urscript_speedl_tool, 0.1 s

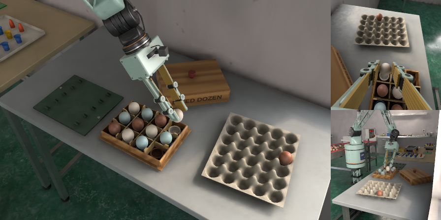R 41 757 728, 49 82 -30, -52 1 -85, 39. Base. Camera 876, 0 72 69, 100 -1 0

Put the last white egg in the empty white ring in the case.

speedl(in_tool([-0.019, 0.002, 0.008, -0.05, -0.05, 0.03]), a=5)
rq_move(205)
set_base([0.000, 0.000, 0.00])
